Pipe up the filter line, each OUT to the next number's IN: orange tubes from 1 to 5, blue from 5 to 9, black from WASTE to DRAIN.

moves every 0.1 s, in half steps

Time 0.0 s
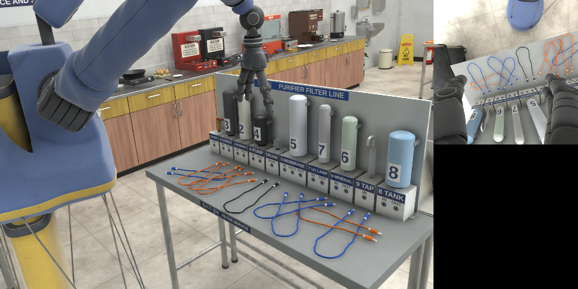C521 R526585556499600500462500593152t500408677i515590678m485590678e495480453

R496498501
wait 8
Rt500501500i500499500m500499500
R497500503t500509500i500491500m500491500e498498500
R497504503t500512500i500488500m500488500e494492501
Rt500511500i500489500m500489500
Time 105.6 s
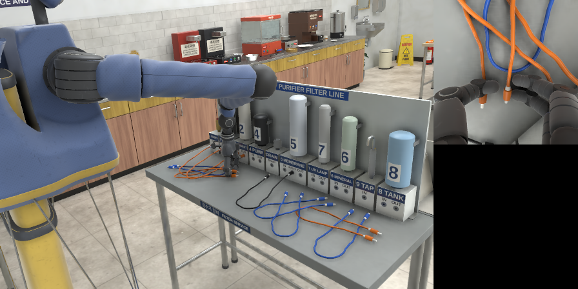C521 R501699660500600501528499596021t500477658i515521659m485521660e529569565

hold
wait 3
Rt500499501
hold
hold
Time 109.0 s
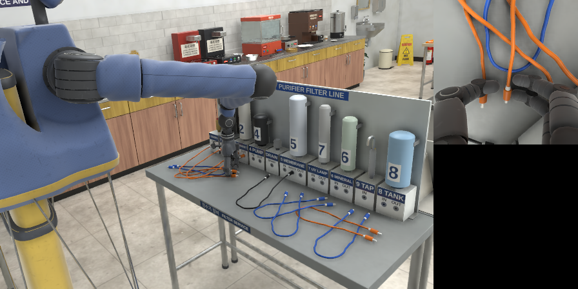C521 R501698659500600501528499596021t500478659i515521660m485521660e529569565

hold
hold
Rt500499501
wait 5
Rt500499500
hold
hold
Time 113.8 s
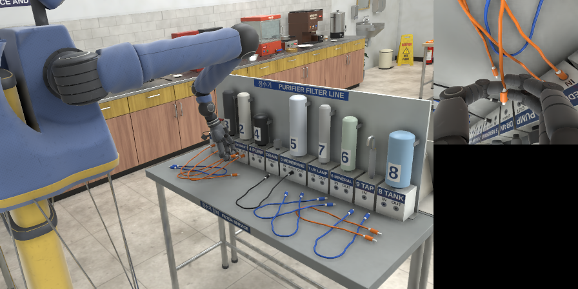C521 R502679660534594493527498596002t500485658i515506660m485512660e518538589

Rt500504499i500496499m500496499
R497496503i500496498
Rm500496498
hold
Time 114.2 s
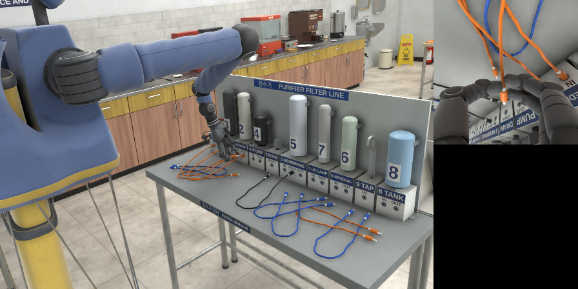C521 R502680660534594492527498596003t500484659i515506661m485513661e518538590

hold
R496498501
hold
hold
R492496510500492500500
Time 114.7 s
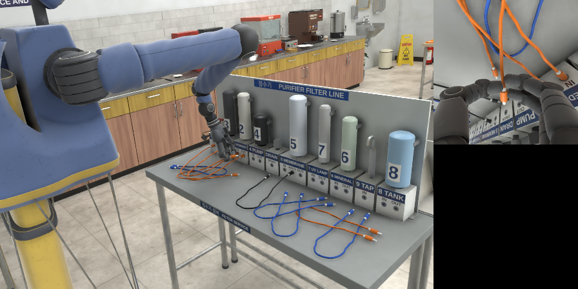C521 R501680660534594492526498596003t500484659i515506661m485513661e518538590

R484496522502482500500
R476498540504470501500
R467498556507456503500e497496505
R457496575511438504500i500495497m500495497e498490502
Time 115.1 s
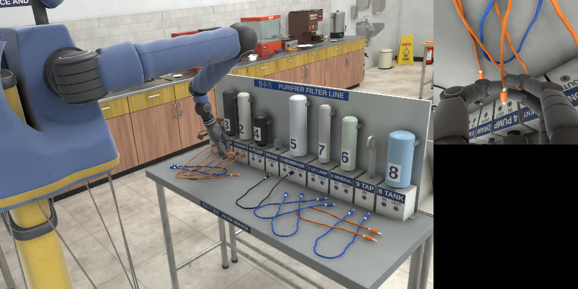C521 R497680668533594502505496600003t500484659i515506661m485513661e516537592

R449498589511426506500t500506497m500494497e503496495
R453508594509424512500t500507497i500494497e506504491
R463514596508428517500t500508496i500493496m500493497
R485526581502446520500t500509495i500492495m500492496
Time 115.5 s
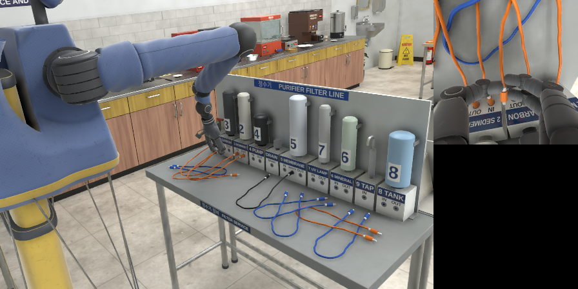C521 R487682691515596523448487585002t500485659i515506661m485513661e516537592

R508538558494466522500
R516536535494484518500
R512524518495494513500
R505510505t500507496i500493496
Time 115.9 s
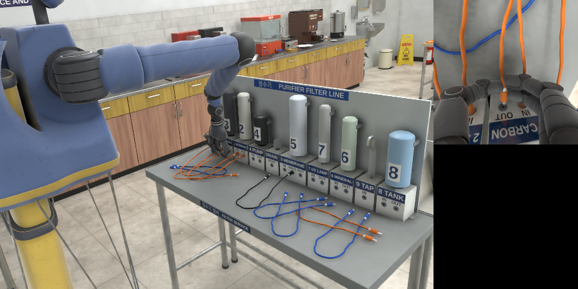C521 R489690698501598519441485579001t500485658i515505660m485513661e515544594

Rt500505498i500495498m500495498
Rt500504498i500496498
R498498500
hold
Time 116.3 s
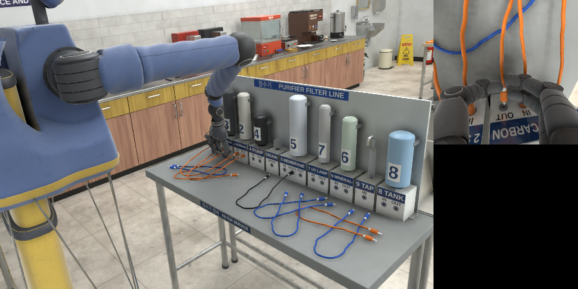C521 R490690698500598520441484579002t500484659i515506661m485513661e515545594

hold
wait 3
R500498500
hold
hold
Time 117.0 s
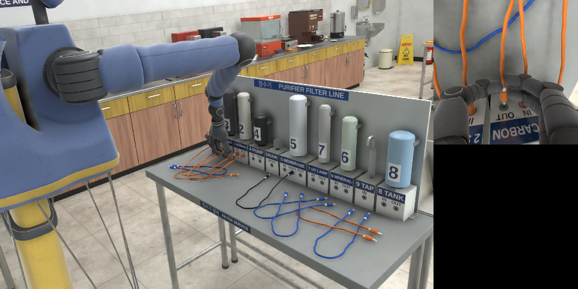C521 R490690698500598520441484579002t500484659i515506661m485513661e515545594

hold
R502498502505502493500e498498502
R507500503509502486500
R503498503508502488500
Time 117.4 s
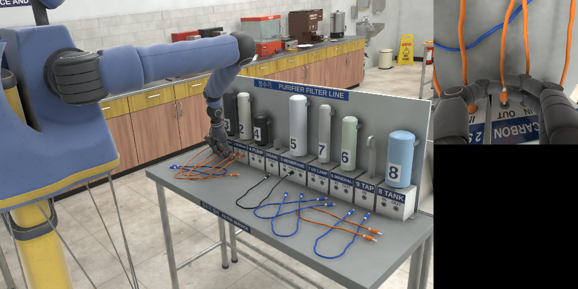C521 R491690699506597523440485579002t500484659i515506661m485513661e515544594

hold
hold
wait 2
R498498502
R499498504
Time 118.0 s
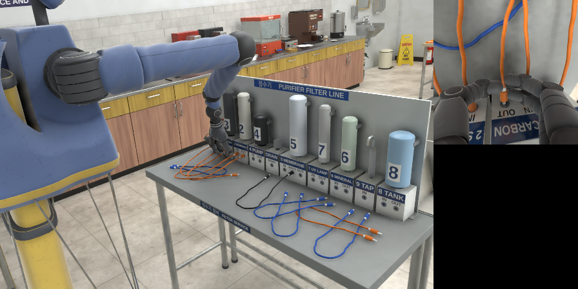C521 R491690699508597524441485579002t500484659i515506661m485513661e515544594

R501500506
R503502505
R506502507i500495497
R506502507500500500500t500506497m500495497
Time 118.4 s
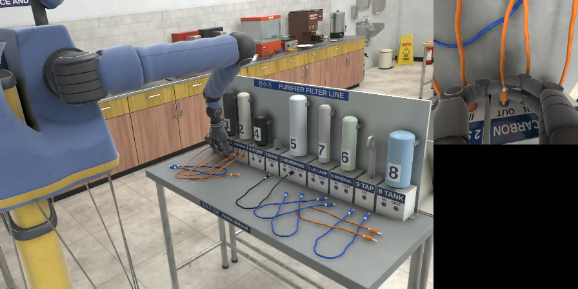C521 R492690700508597525440484579002t500484659i515506661m485512661e515544594

Rt500507496i500494496m500494497
R505502505t500508496i500493496
Rt500509496m500493497
Rt500509495i500492495m500492496
hold
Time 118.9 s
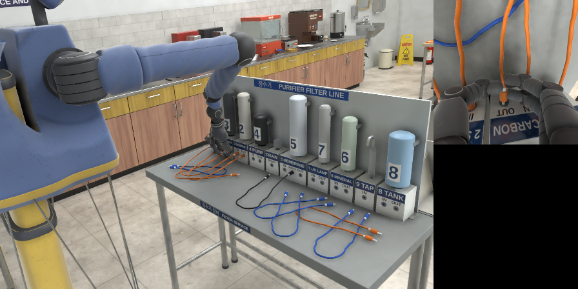C521 R492690700507596525440484578001t500485658i515505660m485512660e515545594

hold
R506500507i500492496
R508500510
R511498512
R516496515
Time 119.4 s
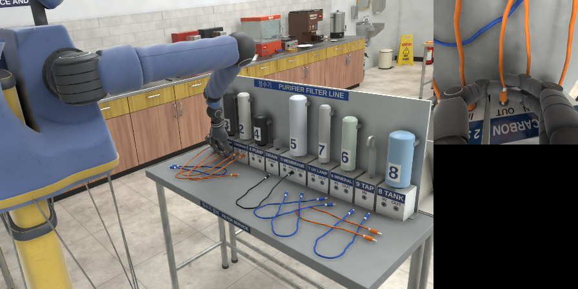C521 R492690700507596525440484578001t500484658i515505660m485512660e515545594

R516496517
R519494521
R521494522
R521498520
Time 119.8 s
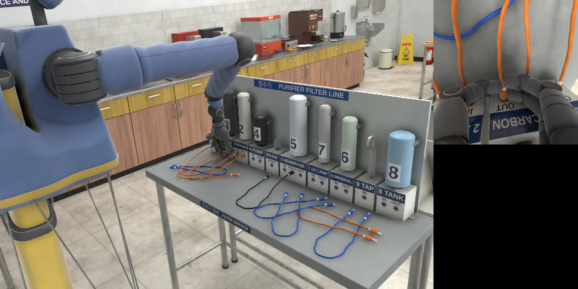C521 R495690702508596525441484579001t500484658i515504660m485512660e515545595

R509498512
hold
hold
R503496505t500509496i500496497m500494498e495496507
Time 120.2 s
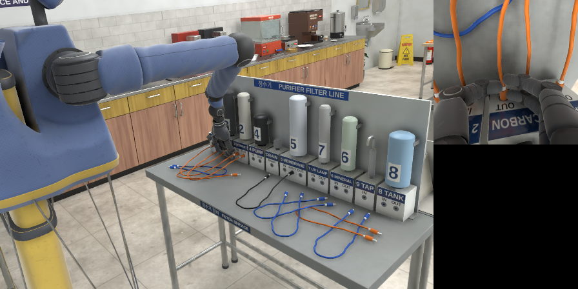C521 R495690702508596525440484579001t500483658i515504660m485511659e515545595

R498496502t500503498i500505499m500501499e497494507
R498498502t500496500i500514500m500507500
R498494500t500494500i500517500m500510500
R494482499t500494500i500515500m500510501
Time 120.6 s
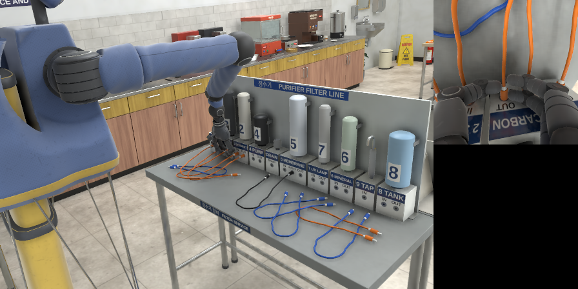C521 R495689702508596525441484579012t500480658i515514659m485517659e515544595

R489468494498502500500t500495501i500511501m500506501
R487454470496508501500t500498500i500503500m500502500
R486450444494518501500t500501500e518464470
R496464413491536504500t500501500i500498500m500499500e526474458
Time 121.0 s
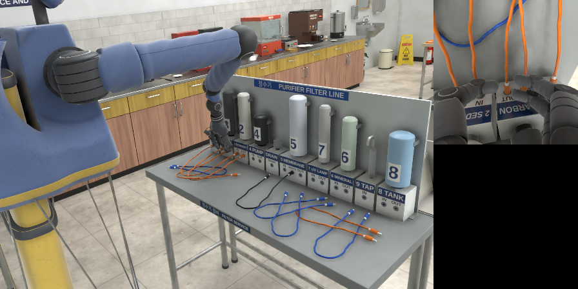C521 R493681696509597523446486583023t500476659i515523660m485522660e517537591

R505480390488550509500e532492448
R513488379486556511500e536502439
R513492379486556511500e538508430
R513492387486552513500e537510427
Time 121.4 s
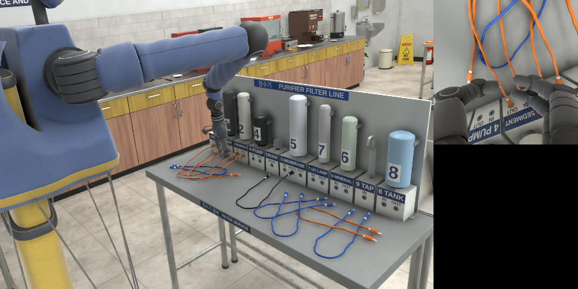C521 R495677670509599511484491598022t500477659i515521660m485521660e526536576

R508494396488548513500e535512425
R506494413490542512500e527510437
R503494430494534509500
R502496453495522507500
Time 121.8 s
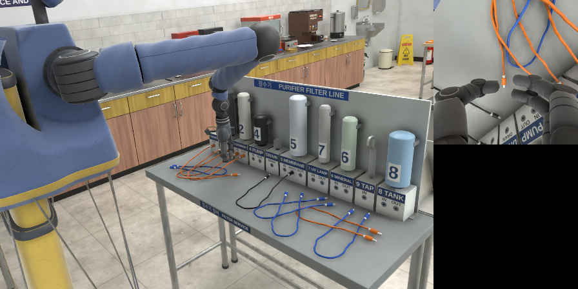C521 R497676650502600503517496599022t500477659i515521660m485521660e532537561

R500500469497514505500
hold
R498498498498502500500
hold
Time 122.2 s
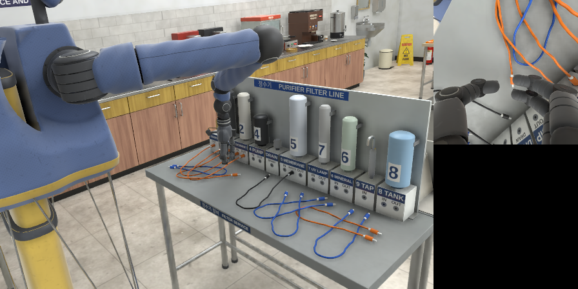C521 R498676646500600502523498597022t500477659i515521660m485521660e534538557

hold
R507508505500494498500
R519524510500488498500
R526542515500482500500
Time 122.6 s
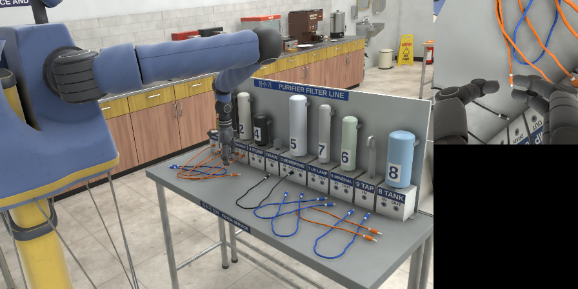C521 R500679647501600501519498598022t500477659i515521660m485521660e533539559

R526554517500480500500e494528520
R517558513500488500500
R506554507500494500500
R498546500
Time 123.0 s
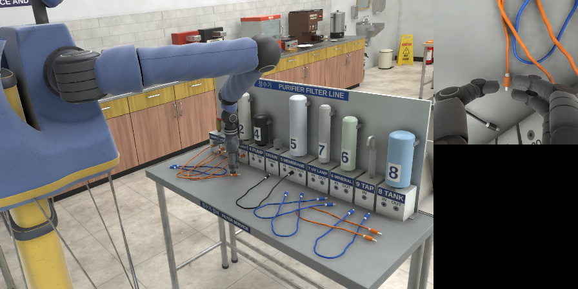C521 R504692650499600501509499600022t500477659i515521660m485521660e532546563

R498536498502500498500
R498524498
R496514499
R492504502
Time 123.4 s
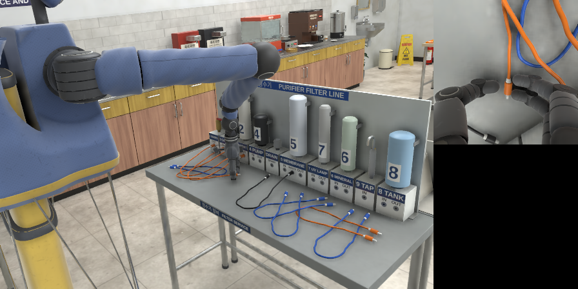C521 R504698650500600501508499600022t500477659i515521660m485521660e531551563

R488500503
R484502501
R480504502e497504507
hold
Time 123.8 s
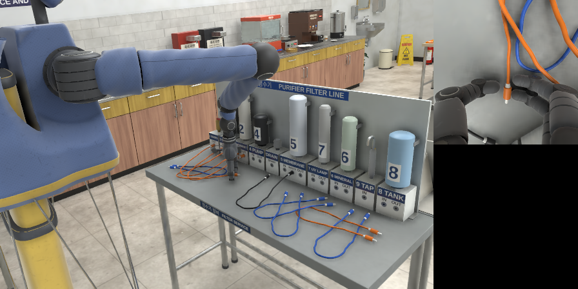C521 R502699650500600502509498600020t500478658i515521660m485521660e531552564

hold
hold
R492502500t500502501i500496500m500496500
R490502500500498500500t500503501m500495500
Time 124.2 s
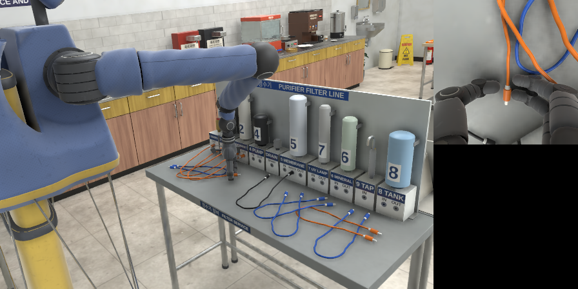C521 R501699650500600501509499600019t500479658i515521660m485521660e531551565

Ri500496500
Rt500503501i500496500m500495500
Ri500496500m500496500
Rt500503501i500496501m500495501
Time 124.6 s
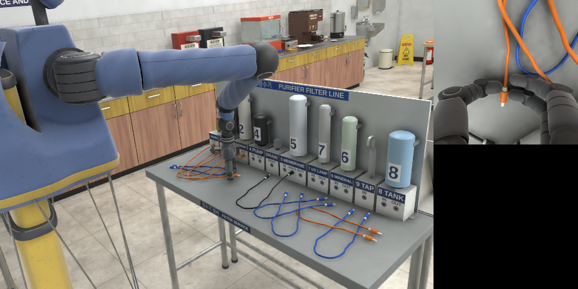C521 R500699650500600501508499600010t500483658i515515659m485515660e531551565

Rt500503501i500496501m500496501
Rt500503501i500496501m500499501
Rt500498501i500495500m500501500
Ri500495500
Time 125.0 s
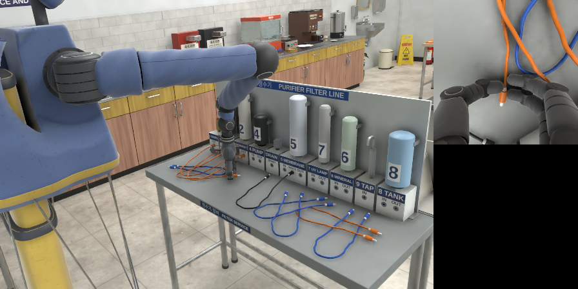C521 R500699650500600502508498600005t500484658i515511660m485513660e531551565

Ri500495500
Ri500495500
Ri500495500
Ri500495500
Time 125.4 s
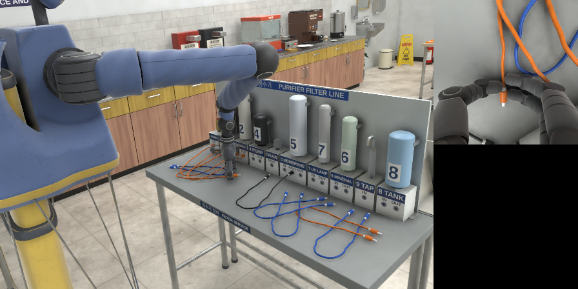C521 R500699651500600502508498600005t500483658i515507660m485514660e531551565

Rt500503499i500498499m500497499
Rt500507497i500496497m500494497
R498500498t500510496i500494496m500492496
R498494498500502498500
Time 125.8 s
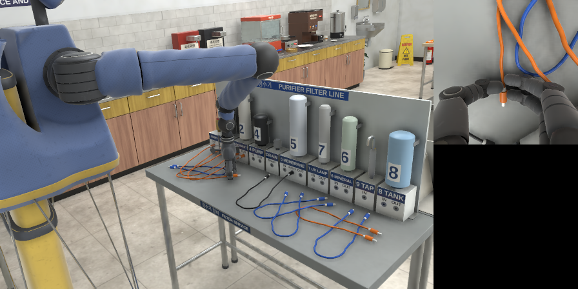C521 R500699650500600502508498600002t500484658i515506659m485512659e531552565

R498486500499502494500
R497474503499500486500t500505498i500495498m500496499
R496458501499500476500t500503499i500497499m500498500
R498444500497496466500t500504498m500497499
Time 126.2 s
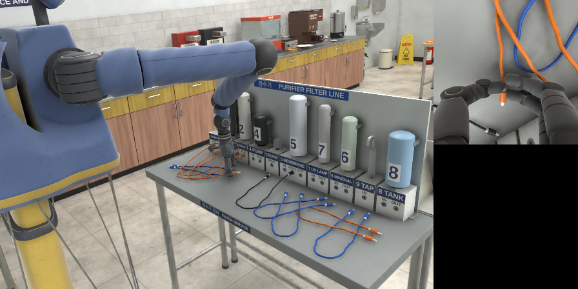C521 R501694650510599501508498600001t500485658i515506660m485511660e530547568

R508432509497482460500t500505498i500495498m500496499e469430564
R520430516500464461500t500506497i500494497m500495498
R530450524499448478500t500507496m500494497
R536478527497436497500m500495498e515472464
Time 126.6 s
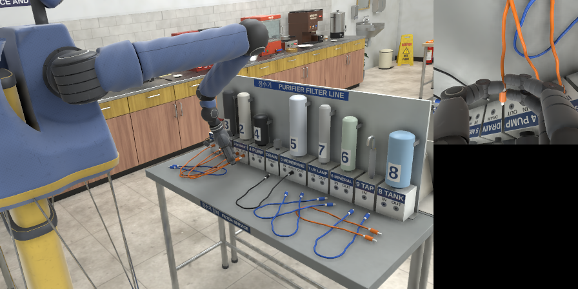C521 R505681653533594506488498599001t500485659i515506660m485511660e525533576

R546500531494436509500t500508496i500493496m500494497e522488450
R549518537492442518500e518508461
R543528538489460523500t500509495i500492496m500493497e515542474
R534534534489480523500e509564492
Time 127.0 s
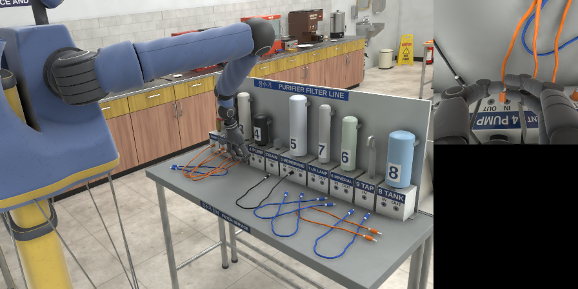C521 R515684662517598512444499583000t500486659i515506660m485510660e529534569

R523530522491492516500t500507497i500493497m500495498e502552502
R513518514494498509500t500504498i500496498m500497499
R505506505497500505500
Ri500495497
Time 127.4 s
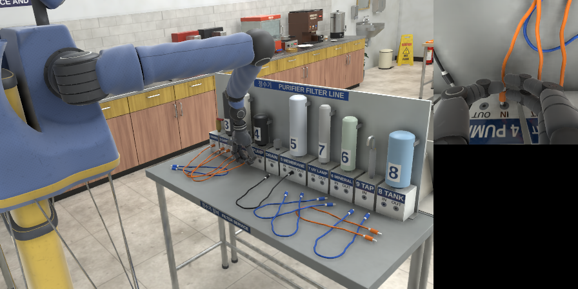C521 R519689665508599507441499581000t500486659i515506661m485510660e528541571

R498498498t500505497
hold
hold
hold
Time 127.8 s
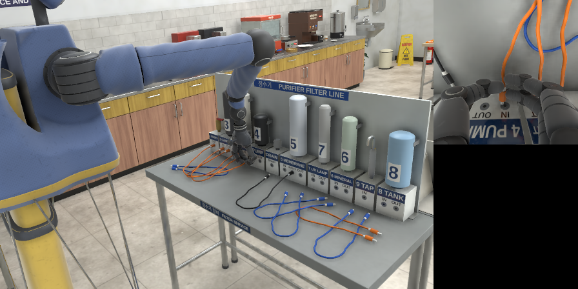C521 R519689665508599507442499581000t500486659i515506661m485510660e529541570

R496496501498494502500
R496492499498488502500
R496490499498486502500
R496492499497488503500
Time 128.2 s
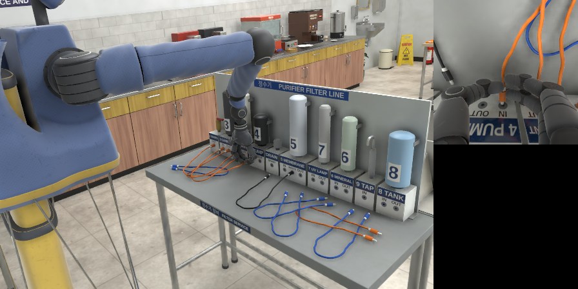C521 R519688665505600507436498577000t500486659i515506661m485510660e529540570

R496494501
R498496500500498500500
R498496500500498500500
hold
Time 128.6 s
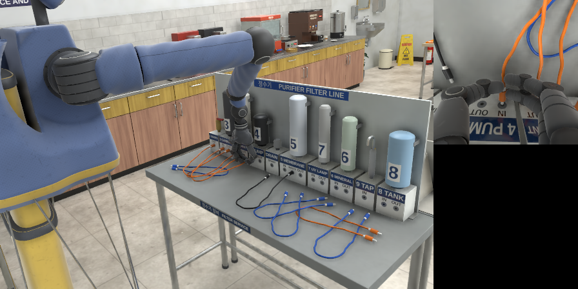C521 R519688665504600506433498575000t500486659i515506661m485510660e528540571

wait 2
R498496502
hold
R501498504
R503500505
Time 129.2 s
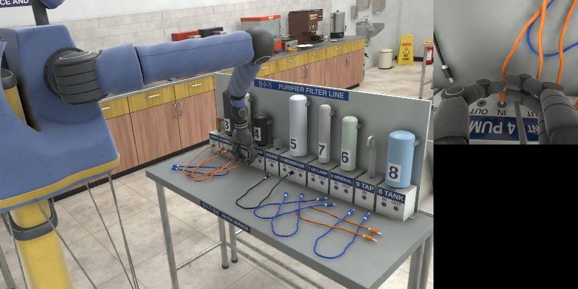C521 R519688665504600506433498575000t500486659i515506661m485510660e528540571

R503500505
R503498505
hold
hold
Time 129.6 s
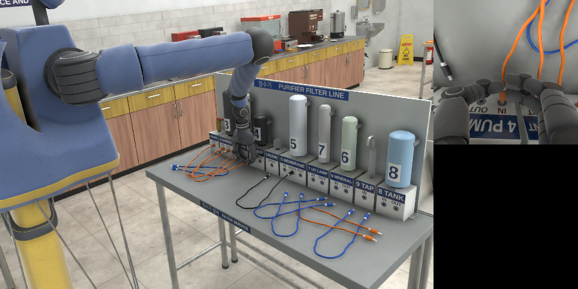C521 R520688666504600506433498575000t500486659i515506661m485510660e528541572

hold
R498496500
R498496500502500498500
R500496502
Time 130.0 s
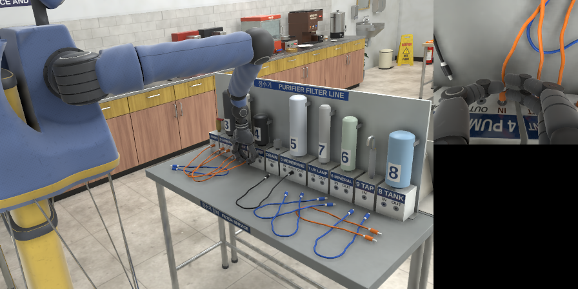C521 R520688666505600506433498575000t500486659i515506661m485510660e528540572

R503494505500500500500
R506492507
R506492509t500506497i500494497m500496498
R506494509t500507496i500493496m500495497
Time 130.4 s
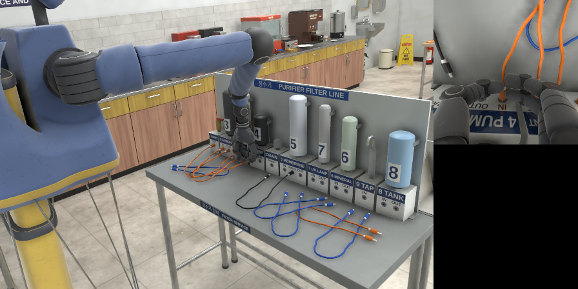C521 R521687667504600506434498575000t500486659i515506661m485510660e528540572

R506494511t500508496i500492496m500494497
R509492512t500509495i500491495
R511492514m500493496e496498509
R516494517t500510494e494496511
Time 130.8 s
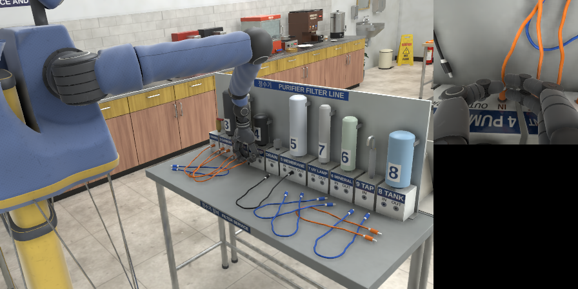C521 R522687667504600506434498575000t500486659i515506661m485510660e527540573

R518492519
R516492517
Ri500491494
hold
hold
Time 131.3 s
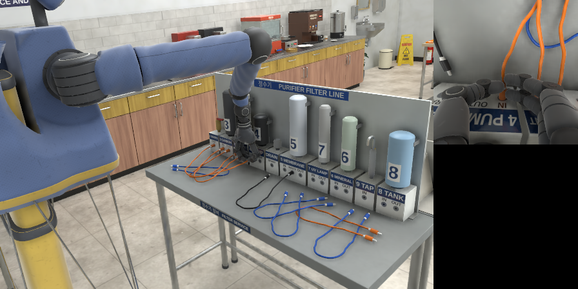C521 R523688668504600506434498575000t500486659i515506662m485510660e527540574

R504490507t500508495i500493495m500495497
R498490502t500501497i500502497m500501498
R498490500t500494499i500512498m500509500
R496488501t500492500i500515499m500511501
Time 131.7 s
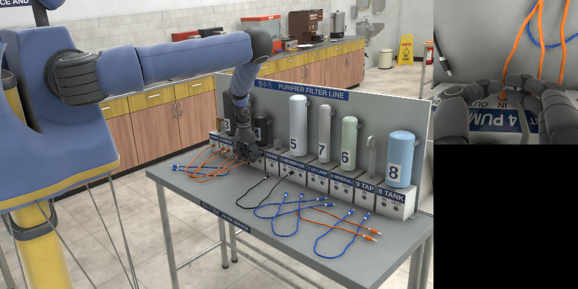C521 R523688668505600506434498575002t500485659i515508661m485510659e527540573

R494476499t500492500i500513500m500510501
R492468493t500493501i500507500
R497466468498496500500t500497500i500502500
R507468439497490503500t500501500e518470451
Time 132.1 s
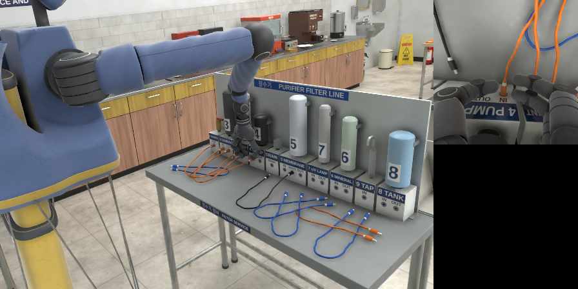C521 R522683667505600506433498574022t500476659i515521660m485521660e529536569

R533478415497486505500t500501500e523474436
R551496405495482505500t500501500e525488427
R554512409495482505500e525514427
R546526421495484503500e524542431
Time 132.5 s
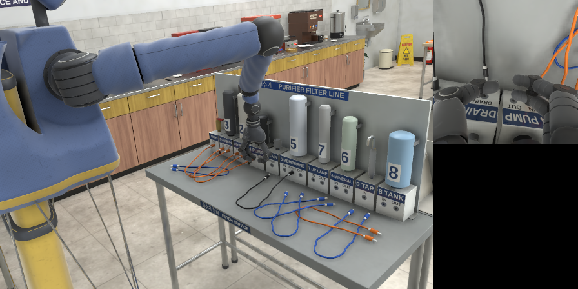C521 R532681645501600504424498565022t500477659i515521660m485521660e534532553

R534536440495488503500e516540458
R522540460496492501500e505532487
R510532479498496500500
R504520489
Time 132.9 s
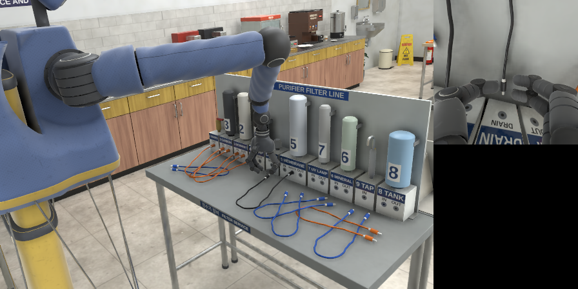C521 R538690636498600501420498560022t500477659i515521660m485521660e537539546

R501506496
R497502497
hold
hold
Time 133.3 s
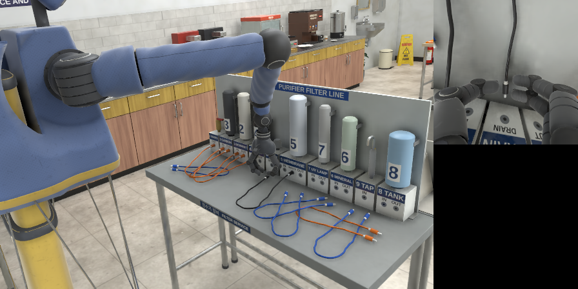C521 R538691635499600501420498560022t500477659i515521660m485521660e537540545

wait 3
R496496501
hold
hold
R498496500
hold
R498498502
R499508506
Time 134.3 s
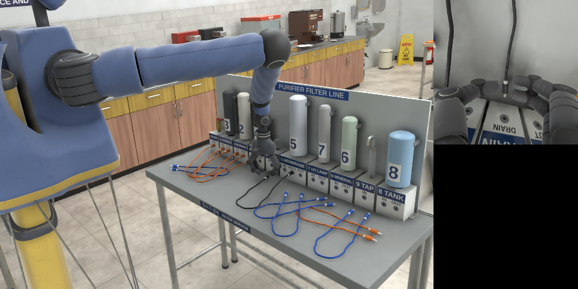C521 R538691635499600501420498560022t500477659i515521660m485521660e537540546

R500520508498498500500e497514523
R499528506e497522523
R497528505500500498500e499540506
R496524499e503548493
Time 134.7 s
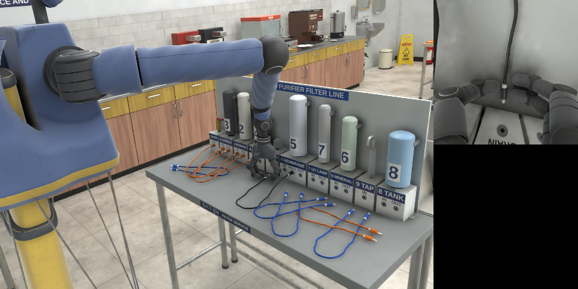C521 R538697636498600500419498559022t500477659i515521660m485521660e536545549

R500510500
hold
hold
hold
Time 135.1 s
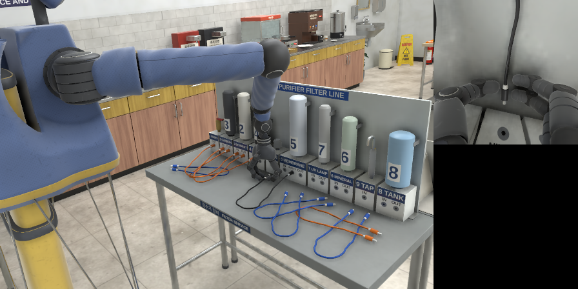C521 R539699636499600501419499559021t500477658i515521660m485521660e537548548

R496500499500498500500t500504500i500495500m500495500
hold
R496500499
Rt500503500i500496500m500495500
